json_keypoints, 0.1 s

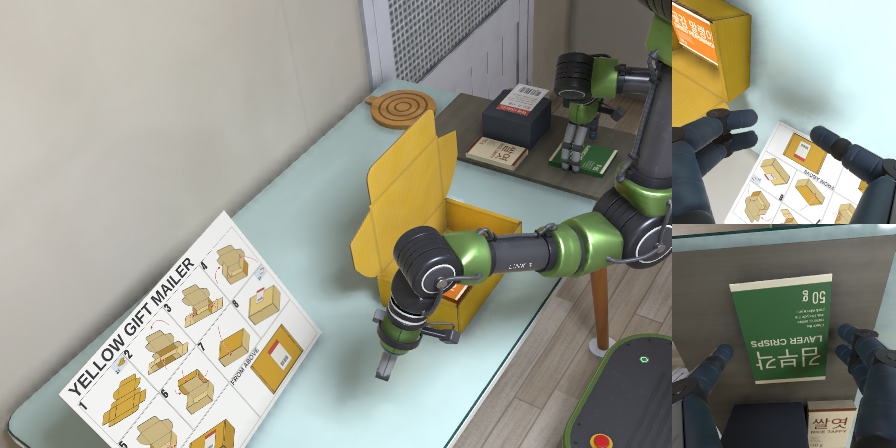R 363 -194 42, 0 0 -100, -1 100 0, 107, tips 0 -62 145, 12 62 147, -12 61 147. L 385 522 147, 44 -34 -83, -15 89 -44, 47, tips 0 33 129, 12 -32 131, -12 -32 131. Base. Camera -139 1175 1114, 51 -56 -65, -81 -57 -14
{"right": {"points": [363.5, -193.0, 162.1, 363.9, -256.9, 42.4, 362.3, -130.1, 41.8], "thumb": [0.0, -62.2, 145.1], "index": [11.5, 61.8, 146.6], "middle": [-11.5, 61.5, 146.8]}, "left": {"points": [332.5, 562.1, 246.5, 379.9, 551.7, 131.7, 390.2, 491.9, 161.3], "thumb": [0.0, 32.9, 129.4], "index": [11.5, -31.8, 130.8], "middle": [-11.5, -31.7, 131.0]}, "base": [0.0, 0.0, 0.000]}

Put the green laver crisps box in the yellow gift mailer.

{"right": {"points": [362.9, -193.0, 147.8, 363.6, -248.2, 28.1, 362.3, -138.8, 27.6], "thumb": [0.0, -49.2, 145.1], "index": [11.5, 49.8, 146.6], "middle": [-11.5, 50.5, 146.8]}, "left": {"points": [331.9, 562.0, 246.7, 379.4, 551.9, 131.8, 389.8, 491.6, 161.6], "thumb": [0.0, 33.3, 129.4], "index": [11.5, -31.9, 130.9], "middle": [-11.5, -31.6, 131.0]}, "base": [0.0, -0.1, 0.000]}
